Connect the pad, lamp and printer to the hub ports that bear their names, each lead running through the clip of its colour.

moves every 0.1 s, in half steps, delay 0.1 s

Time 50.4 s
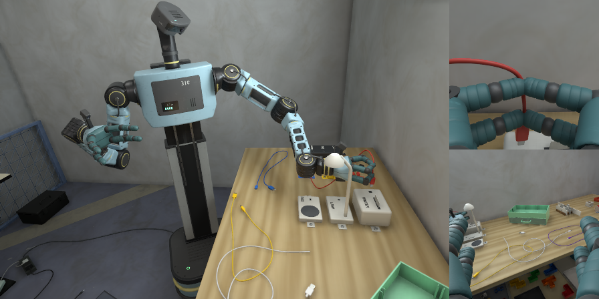C526 R413567419584506446446511417112t519434631i519566631m481566631r481434631e363617503 L606617430595500469469494405000t519505608i519495607m481494609r481505608e550588518

hold
hold
hold
hold
hold
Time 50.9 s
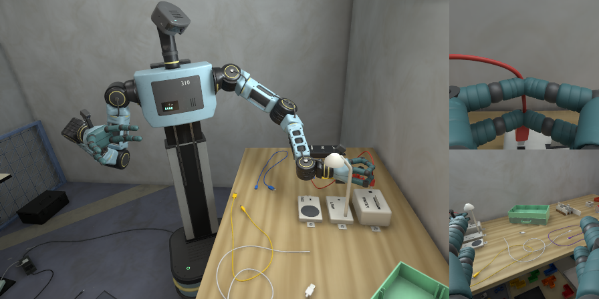C526 R413567419584506446446511417112t519434631i519566631m481566631r481434631e363617503 L606619430595500470470494405000t519505608i519495607m481494609r481505608e549589517

L499502503
L498506501501498502500
L498510501
L500510500
L500510500499500503500
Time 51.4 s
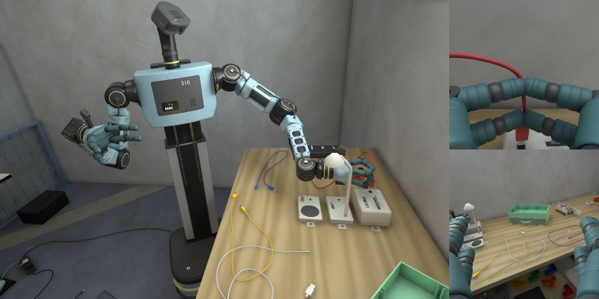C526 R413567419584506446446511417112t519434631i519566631m481566631r481434631e363617503 L606620430596501471471494405000t519505608i519495607m481494609r481505608e548589517

L501512502
L498512501
L498512501
L498512501
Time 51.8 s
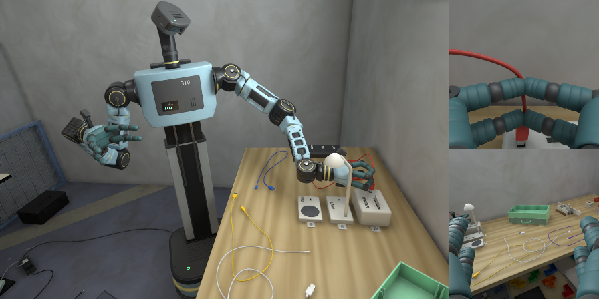C526 R413567419584506446446511417112t519434631i519566631m481566631r481434631e363617503 L607622430596502470471494405000t519505608i519495607m481494609r481505608e548590516

L499512503
L499516503
L501520502
L501522502
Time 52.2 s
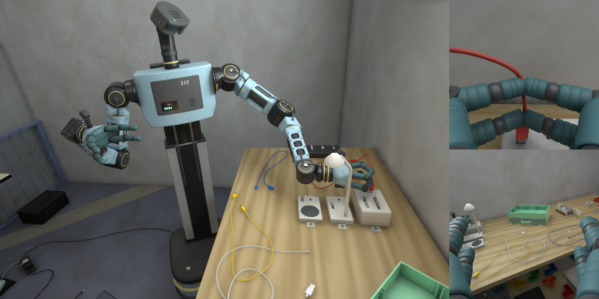C526 R412567419584506446446511417112t519434631i519566631m481566631r481434631e363617503 L606624430595501470471493405000t519505608i519495607m481494609r481505608e547590515

L501520502
L501522502
hold
hold
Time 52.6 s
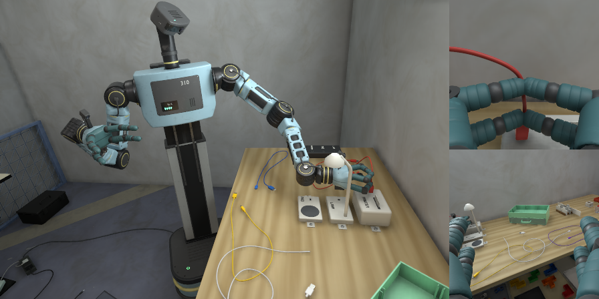C526 R412567419584506446446511417112t519434631i519566631m481566631r481434631e363617503 L606625430596501470471493405000t519505608i519495607m481494609r481505608e546591514

L503514501503500501500
hold
hold
hold
L503512501r500484485
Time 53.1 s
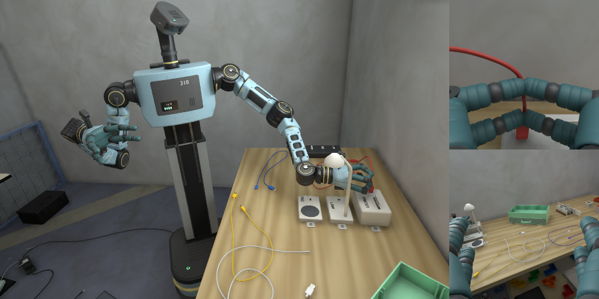C526 R412567419584506446446511417112t519434631i519566631m481566631r481434631e363617503 L606625430596502471471494405000t519505608i519495607m481494609r481505608e546591514

L503508501t500496495i500508492m500510490r500491491
L503506501t500507500i500496499m500497497r500504498
L503504501t500513501i500486502m500487500r500514501
Lt500512501i500484502m500485500r500516501
Lt500512501i500486502m500484502r500517502
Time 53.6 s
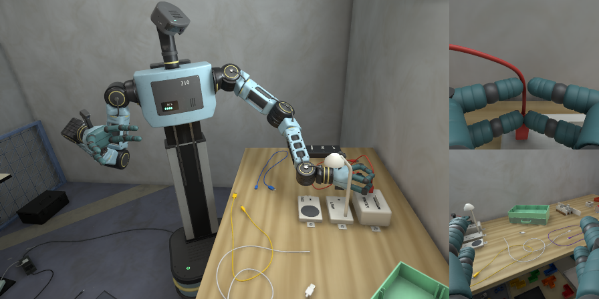C526 R412567419584506446446511417112t519434631i519566631m481566631r481434631e363617503 L606626429595502470471494405009t519513608i519488608m481489607r481511608e546591514

L500498504t500506501i500493501m500489501r500508501
Lt500503500i500498500m500497500r500502500
Lm500501500
hold
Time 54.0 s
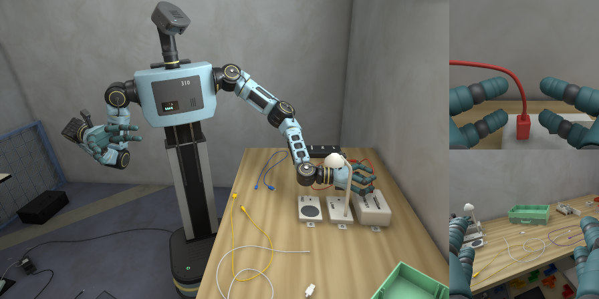C526 R413567419584506446446511417112t519434631i519566631m481566631r481434631e363617503 L607626430596502470471494405026t519521609i519479609m481477609r481522609e546591515

hold
Lt500499500i500501500r500499500
L493498503t500497500i500503500m500503500r500497500
L484496504t500497499i500505498m500505498r500495498
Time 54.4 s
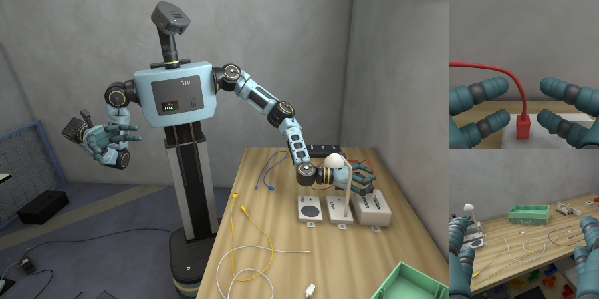C526 R413567419584506446446511417112t519434631i519566631m481566631r481434631e363617503 L607626430596502470471494405025t519521609i519479609m481479609r481521609e546591515

L471492507t500497500i500504500m500504500r500496500
L459484510t500496498i500506497m500506497r500494497
L443474514t500499501i500501501m500501501r500499501
L433464521498498501500t500497499i500504498m500504498r500496498
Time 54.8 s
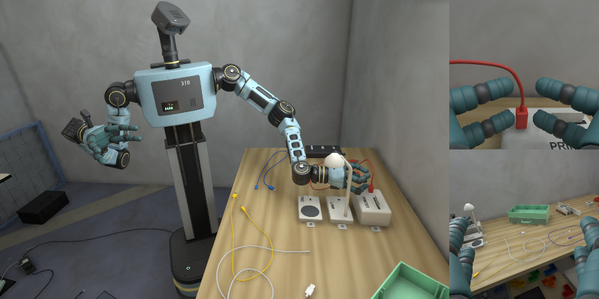C526 R413567419584506446446511417112t519434631i519566631m481566631r481434631e363617503 L603625430595502470471494405017t519517608i519483608m481483608r481517608e547591516

L427458527497496508500t500501501i500499502m500499502r500501502
L430454535493490516500
L440460544488484529500t500501501
L452468552483478539500
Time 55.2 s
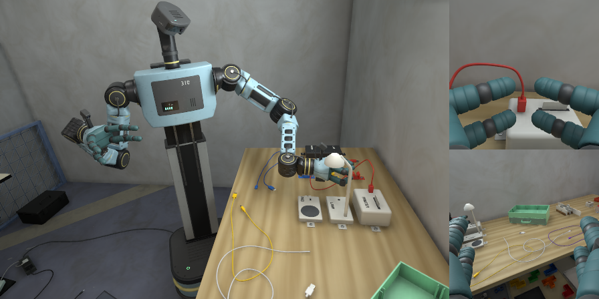C526 R413567419584506446446511417112t519434631i519566631m481566631r481434631e363617503 L590618435596507473474490404016t519517609i519485609m481484609r481515609e550590522

L464478560479472549500i500499500r500501500
L470484566477468556500
L475488572476466559500
L479490575477466561500
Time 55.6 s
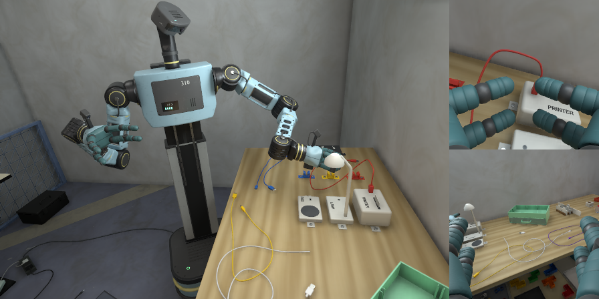C526 R413567419584506446446511417112t519434631i519566631m481566631r481434631e363617503 L584615445594532485493474404017t519517609i519484609m481484609r481516609e552588526

L485490580475466562500
L490492582475464562500
L495494584473464561500
L503496587473466561500
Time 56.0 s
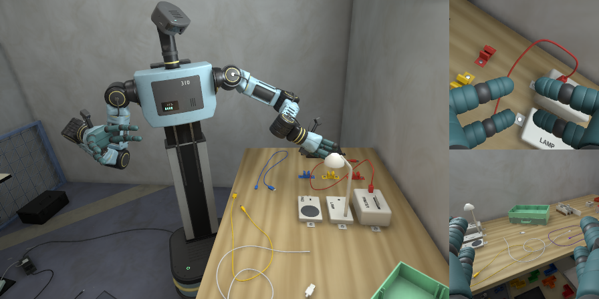C526 R413567419584506446446511417112t519434631i519566631m481566631r481434631e363617503 L581615459579561495522464409017t519517609i519483609m481484609r481517609e556585534

L513496585472466559500e523444590
L519496581469468558500e513448596
L523498573465470553500e489490595
L526500569461474548500
